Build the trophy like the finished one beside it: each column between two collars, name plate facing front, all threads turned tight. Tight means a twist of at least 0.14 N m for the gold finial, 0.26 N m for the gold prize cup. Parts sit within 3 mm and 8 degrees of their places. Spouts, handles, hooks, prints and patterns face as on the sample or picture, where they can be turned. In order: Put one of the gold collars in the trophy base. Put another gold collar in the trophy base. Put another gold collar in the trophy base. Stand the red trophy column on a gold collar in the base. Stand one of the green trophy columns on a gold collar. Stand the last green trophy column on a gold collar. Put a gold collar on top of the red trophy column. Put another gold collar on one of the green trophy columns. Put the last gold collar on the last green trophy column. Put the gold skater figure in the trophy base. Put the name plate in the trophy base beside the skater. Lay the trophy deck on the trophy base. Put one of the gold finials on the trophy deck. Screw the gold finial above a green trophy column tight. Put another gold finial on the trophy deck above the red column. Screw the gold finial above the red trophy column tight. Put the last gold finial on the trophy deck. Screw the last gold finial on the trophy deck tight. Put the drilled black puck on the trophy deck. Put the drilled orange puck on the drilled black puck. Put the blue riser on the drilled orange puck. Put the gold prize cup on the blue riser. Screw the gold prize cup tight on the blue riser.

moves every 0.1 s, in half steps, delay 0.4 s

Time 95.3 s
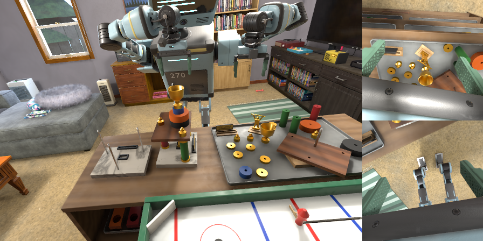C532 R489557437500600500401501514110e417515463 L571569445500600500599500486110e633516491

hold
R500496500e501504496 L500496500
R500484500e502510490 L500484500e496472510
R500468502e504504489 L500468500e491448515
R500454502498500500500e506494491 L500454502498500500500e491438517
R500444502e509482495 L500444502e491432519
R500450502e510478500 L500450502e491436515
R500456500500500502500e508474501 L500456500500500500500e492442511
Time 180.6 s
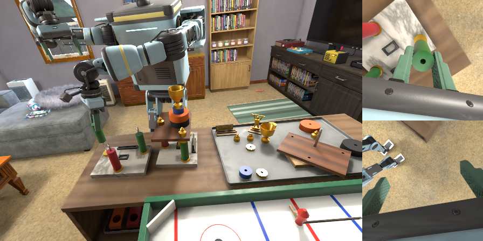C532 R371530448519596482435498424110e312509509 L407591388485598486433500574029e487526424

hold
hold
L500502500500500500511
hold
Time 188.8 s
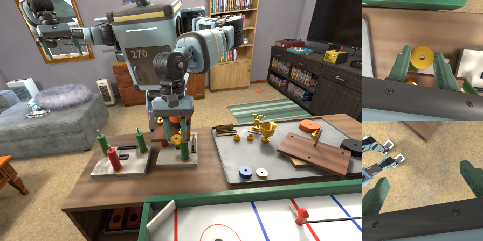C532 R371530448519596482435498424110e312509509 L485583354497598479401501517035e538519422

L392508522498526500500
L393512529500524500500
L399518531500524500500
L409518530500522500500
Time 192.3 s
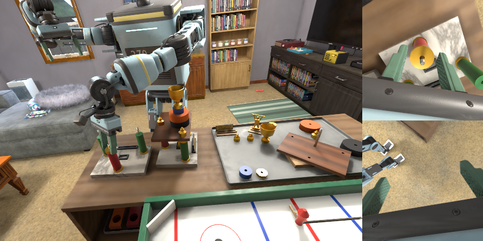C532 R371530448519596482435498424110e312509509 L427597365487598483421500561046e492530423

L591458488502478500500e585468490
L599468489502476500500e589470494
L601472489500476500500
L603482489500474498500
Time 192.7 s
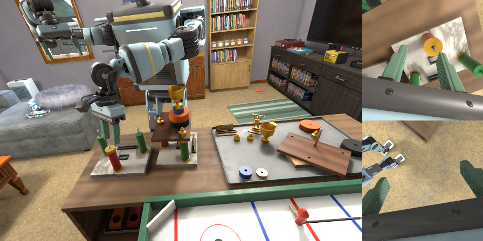C532 R370530448519596482435498424110e312509509 L434585364488598482417500556046e500524420

L604484487500474500500
L604490487502474500500
L604496487502474500500e569492516
L604504487500474500500e565494518
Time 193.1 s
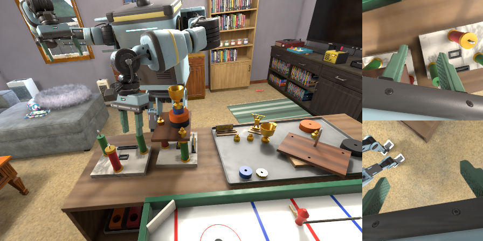C532 R371531448519596482435498424110e312509509 L456578361491598480409500541046e519518419

L606510487500472498500e564498520
L603520491500472498500e559506519
L601524491500474500500e554510521
L599526489500474500500e550510525
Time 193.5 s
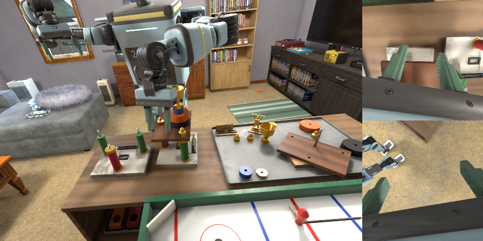C532 R371530448519596482435498424110e312509509 L478576358495598480402499522046e536517421

L599538491500472500500e542516522
L595544492500472500500e538518520
L593546492500474500500e532518519
L591554492500476498500e527522516
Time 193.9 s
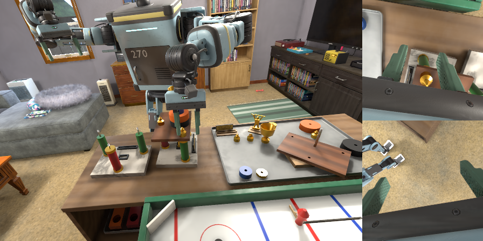C532 R371530448519596481435498424110e312509509 L500580356499598479400500502046e549517426

L587554492500476500500e521522514
L585564494500476500500e515526511
L583564493500476500500
L581566495500476498500
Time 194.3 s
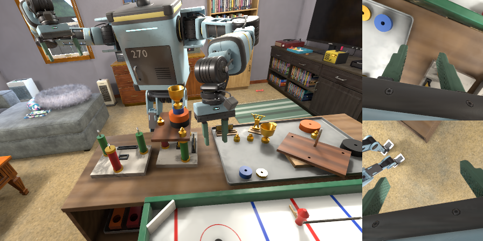C532 R371530448519596482435498424110e312509509 L521590355504598479402500482046e557521430

L579566495498476500500
L575562495498478500500
L569556494500480500500
L553544495500484500500
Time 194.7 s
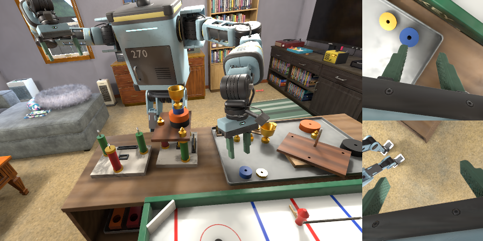C532 R371530448519596482435498424110e312509509 L539604353507598481407500464046e561526433

L536532497500490500500
L518516500
L504504500500498498500
hold
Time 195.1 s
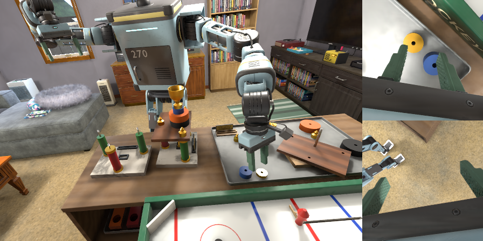C532 R371530448519596482435498424110e312509509 L555616352510598482413500450046e559534433

hold
L500510500
L500520500
L500526500
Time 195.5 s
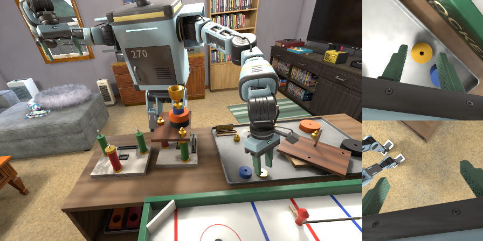C532 R371530448519596482435498424110e312509509 L558619352511598482415500447046e558537433

L500522500
L500514500
L500506498
hold
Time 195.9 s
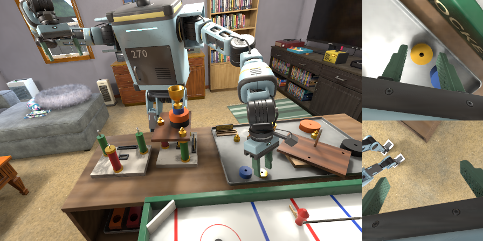C532 R371530448519596482435498424110e312509509 L558622352512598483415501447046e556538433

hold
hold
L500500502498500500486
hold
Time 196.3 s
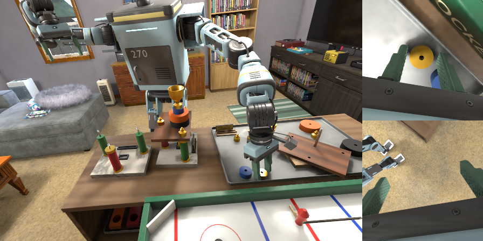C532 R371530448519596482435498424110e312509509 L558625352512598482415500447046e554540432

L502502500500500500500
hold
hold
hold
L500482500
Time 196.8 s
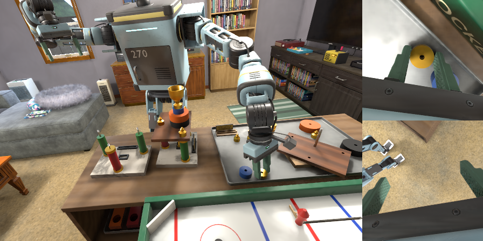C532 R371530448519596482435498424110e312509509 L558625352512598482415500447034e555540433

L498460500
L490432501500498500500e528454504
L478418504500496500500e530446507
L461412505500492500500e524450504
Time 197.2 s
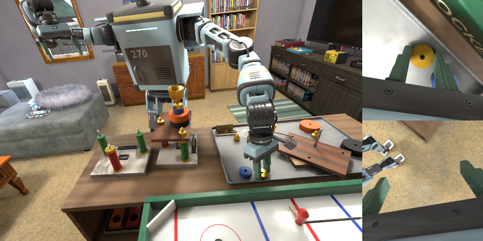C532 R371530448519596482435498424110e312509509 L558625352512598482415500447034e555540433

L443420509502490500500e512460501
L431426508502488500500e502464496
L425428509500486500500e495466491
L423434511500484500500e487470489
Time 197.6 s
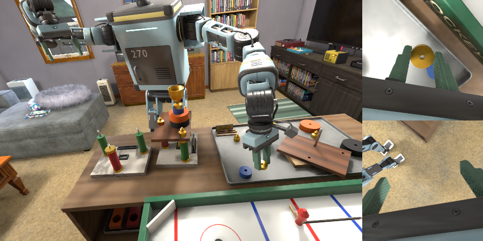C532 R371530448519596481435498424110e312509509 L556612352512598482416500446034e560532434

L421428509500484502500
L419434513502486500500
L418440515502486500500
L416442517500484500500
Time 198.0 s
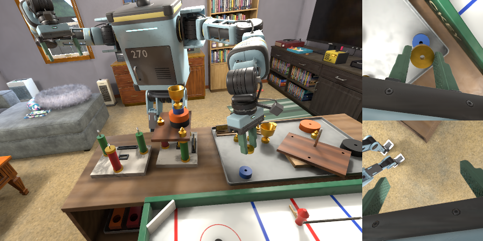C532 R371531448519596482435499424110e311509509 L542596354514598483421500438034e562524433

L414446518500482500500
L409454524500484500500e458474478
L407460526500484500500e454474480
L405466530500482500500e450480479
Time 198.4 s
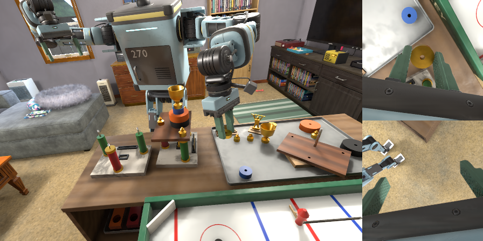C532 R371530448519596482435498424110e312509509 L525581357515598485429500430034e557518430

L405474534502482500500e448488479
L404486538502484500500e445492481
L404490538500484500500e443494483
L406496540500482502500e439496485
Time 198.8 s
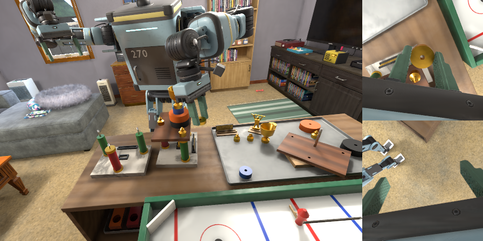C532 R371530448519596482435498424110e312509509 L506571362517598487438500421034e548513426

L406510544502482500500
L406514546500484500500
L410522546500484500500
L414528546500486500500
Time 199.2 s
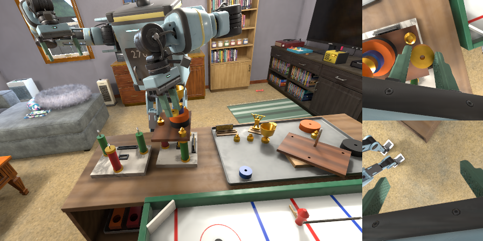C532 R371530448519596481435498424110e312509509 L485567369518598489449500414034e536510422

L417536547500486502500e434516496
L430548540500488502500
L449560530500492500500
L472560516500496500500
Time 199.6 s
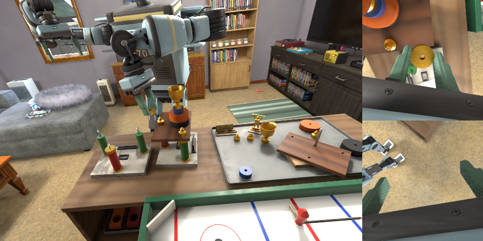C532 R370530448519596482435498424110e312509509 L465570379519598492460500408034e522512419

L490544505
L498524500
hold
L500500500
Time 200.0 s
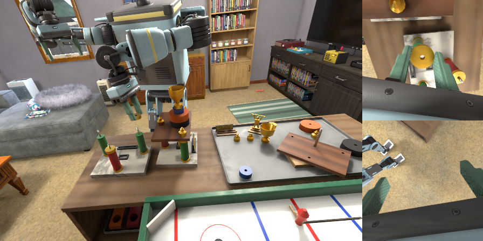C532 R370530448519596482435498424110e312509509 L450580387520598493468500405034e510517419

hold
L500502500
L500512502
L500522502
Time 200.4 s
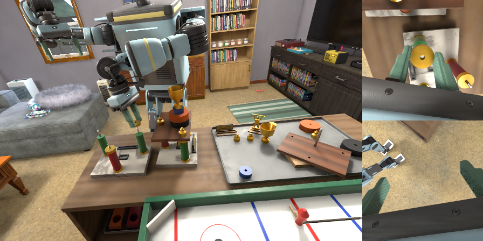C532 R371530448519596482435498424110e312509509 L448586388520598493469500405034e509521419

L500524502
L500522500
L500520498
L500520498
L500518500
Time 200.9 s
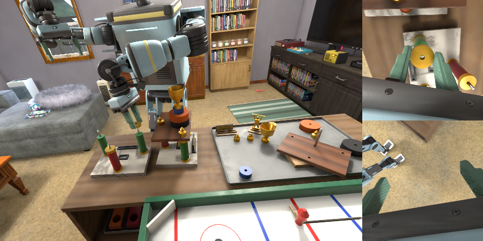C532 R371530448519596482435498424110e312509509 L448588388520598493469500405034e509522419

L500518500
L500518500
L500518500
L500512500
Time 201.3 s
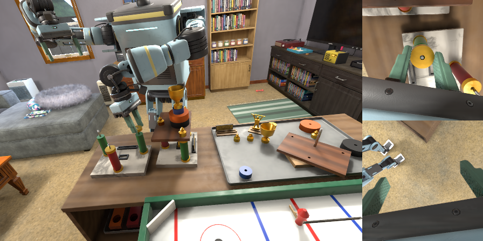C532 R371530448519596482435498424110e312509509 L448593388520598493469500405034e508525419

hold
hold
L500502500500500500512
L500498500e498492498
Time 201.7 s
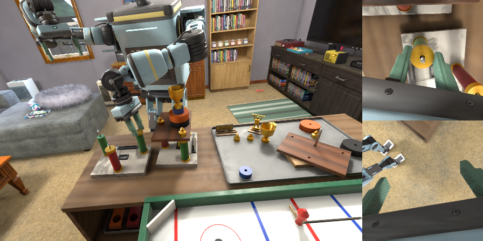C532 R371530448519596482435498424110e312509509 L448597388520598493469500405034e508527420

L500480500500494500500
L500456500500490502500
L504428496502482504500
L515414491501476506500
L536416475501472506500
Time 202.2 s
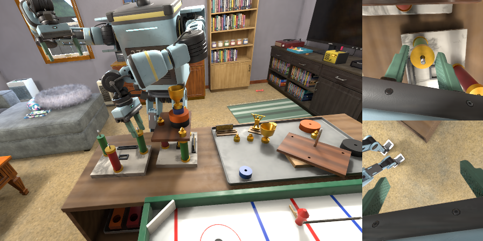C532 R371530448519596482435498424110e312509509 L448597388520598493469500405046e507527419

L560434461501470506500e550464498
L577454449501470506500e558474501
L587466446501472506504e562484504
L593476448499472506500e564492506
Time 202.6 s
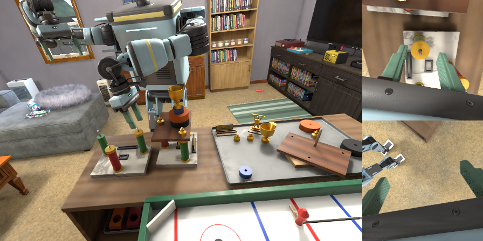C532 R370530448519596482435498424110e312509509 L449584387518598496481499402046e511520419

L596480454499470506500e565494510
L600486461499470506500e567496514
L601490467497468506500e569498518
L604496477497468506500e574500521
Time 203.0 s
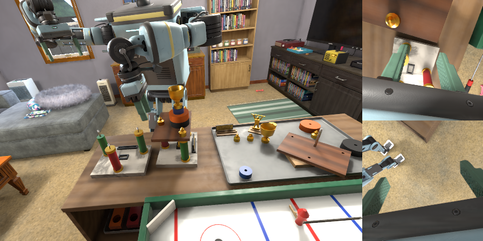C532 R371530448519596482435498424110e312509509 L465572377513599500503500400050e522515419

L606500487497468508500e578502527
L606506500497466508500e583506534
L606506507497466506500
L605520519497468506500
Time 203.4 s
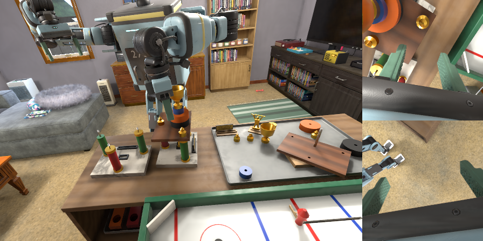C532 R371530448519596482435498424110e312509509 L486569369508600502525500403050e537514422

L602520525495468506500
L599524535495468506500
L595528543495470506500
L592532550496472504500
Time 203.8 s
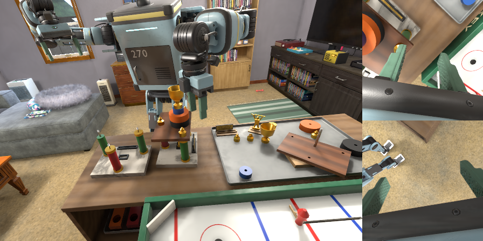C532 R371530448519596482435498424110e312509509 L509570368503600501548500413050e554515429

L587534556498472504500
L583536558498472504500
L583536560496474504500
L581538561496474504500
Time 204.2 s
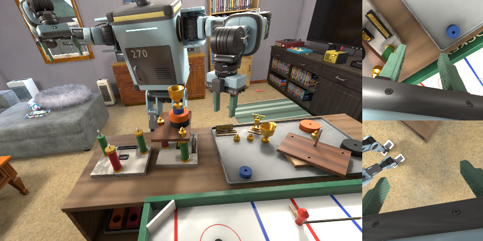C532 R371530448519596482435498424110e312509509 L531575375498600498568500426050e572518442

L581538561496474504500
L583538562496474504500
L583536562496474502500
L581536561496474502500
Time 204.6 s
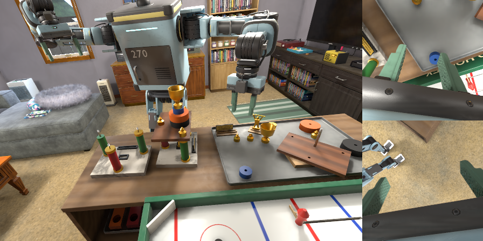C532 R371530448519596482435498424110e312509509 L549583387496600494581500442050e586520459

L581538559494474501500e521490578
L583538560494474501500e515496576
L583538560494474501500e510492569
L581542559494474501500e507488561
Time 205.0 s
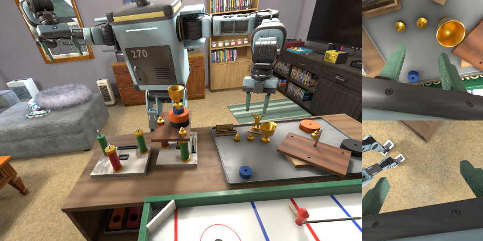C532 R371530448519596482435498424110e312509509 L567591401496599490591500459050e594518477

L575552557496472502500e504492549
L557564539494472501500
L536580525496474500500
L517570510496480500500
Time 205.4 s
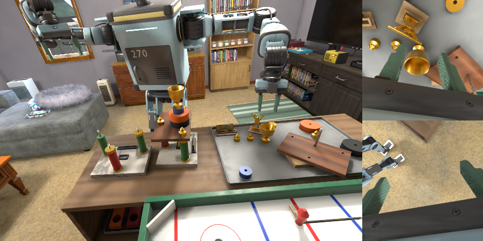C532 R371530448519596481435498424110e312509509 L585599414497599484597499477050e598516493

L506550503496486500500
L500526500
hold
hold
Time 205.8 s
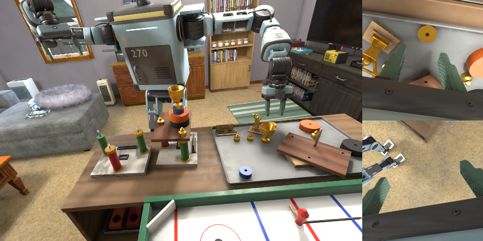C532 R371530448519596482435498424110e312509509 L597613423500598481600500497050e598516498

hold
L500510500
L502520500
L502524500
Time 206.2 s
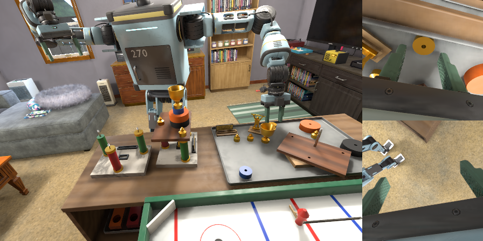C532 R371530448519596482435498424110e312509509 L598620423501598479600499503050e598517494

L500522500
L498514498
L500506500
hold
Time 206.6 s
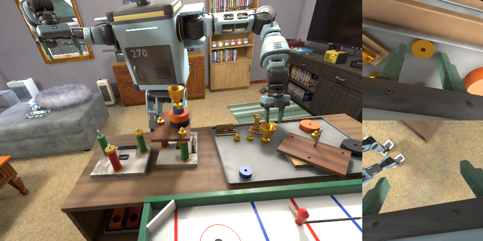C532 R371530448519596482435498424110e312509509 L598622424501598479600499503050e598517493

hold
L500500500500500500482
hold
L500502500
hold
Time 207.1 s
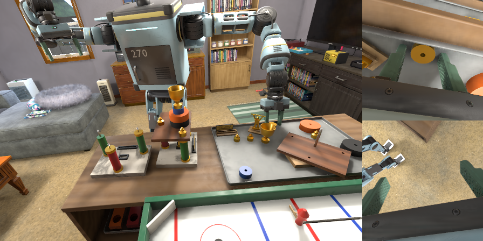C532 R371530448519596482435498424110e312509509 L598625423501598479600499503050e597518491

hold
hold
L500482500
L498458500
L488432497500504500500
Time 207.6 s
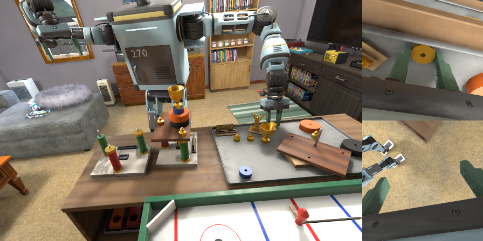C532 R370530448519596482435498424110e312509509 L598625423501598479600499503035e597518491

L474418494500508500500e502492542
L453416486500512500500e501496534
L431424482500518500500
L418430477500522500500
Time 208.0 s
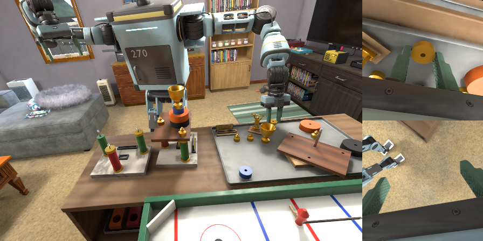C532 R371530448519596482435498424110e312509509 L598619423501598479600499503035e598517494

L416440478502524500500
L414440476502526500500
L412440476500526502500
L412440476500524502500
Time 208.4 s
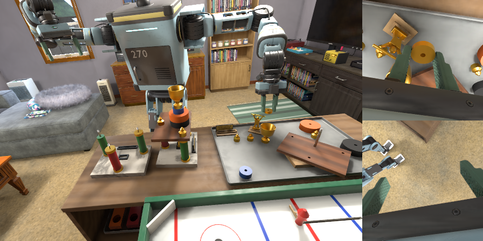C532 R371530448519596481435498424110e311509509 L586602420499598479600499492035e598515501

L414440478500524500500
L414440478500524500500
L414440478500524500500
L414440476500524500500
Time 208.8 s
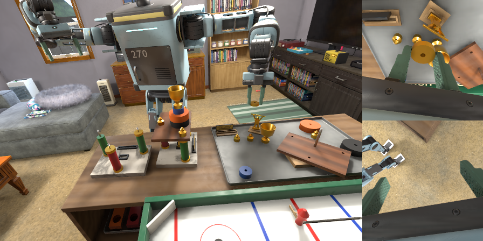C532 R371530448519596482435498424110e312509509 L568589415495598480597500474035e598515497

L414440476500526500500
L414440478500526500500
L412440478502524502500
L414440476502524502500e467492421
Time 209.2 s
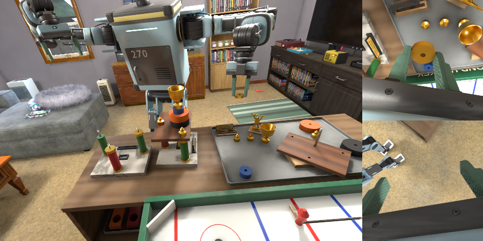C532 R371530448519596482435498424110e312509509 L549575410492598481590499457035e597516487

L414442476500524500500e461484420
L410444478498526500500
L407452480500526500500
L406454477500526500500
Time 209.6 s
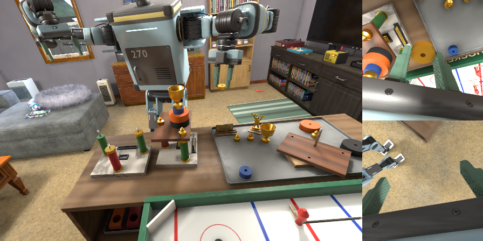C532 R371530448519596482435498424110e312509509 L530562405488598483581500441035e592517471

L401460479500528500500
L399468481500530500500e430480427
L397476481500530502500e426480433
L395486481500530502500
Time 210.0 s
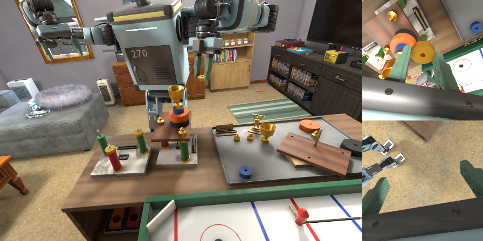C532 R371530448519596482435498424110e312509509 L510550401485598486568500427035e582514453

L393492482500530500500
L393506484500530500500
L395516487500530500500
L397524487500530502500e415504462
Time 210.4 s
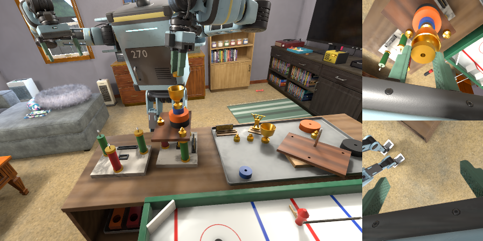C532 R371530448519596482435498424110e312509509 L488544396482598490550500414035e567510437

L399532489498530502500e414506470
L403540489498530500500e414514474
L406548492498528500500e414520478
L408558494500526500500e417528483
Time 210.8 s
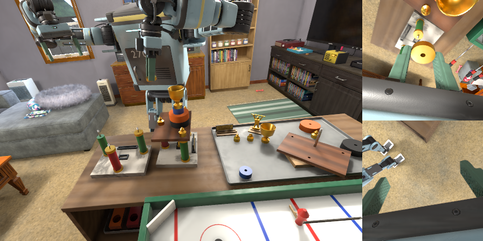C532 R371530448519596482435498424110e312509509 L465546393480598495529501404035e548510426

L412556494500526502500e419528491
L416564496500526502500e418532497
L418566497498524502500e416532500
L418572497498524500500e413534504
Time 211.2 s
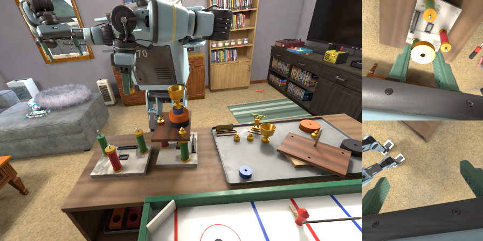C532 R370531448519596482435499424110e312509509 L444555391480598499508500400035e529512420

L420572495500524500500
L424566495500522500500
L430558496498520502500
L446546499498516502500
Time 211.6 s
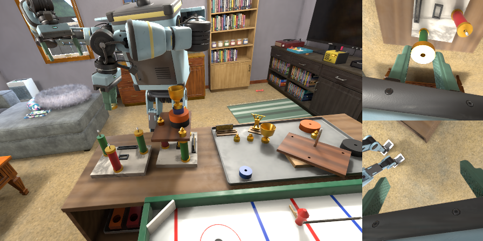C532 R371530448519596482435498424110e312509509 L426569390480598502489500401035e511519419

L464534499500512500500
L482516496
L494506497
hold
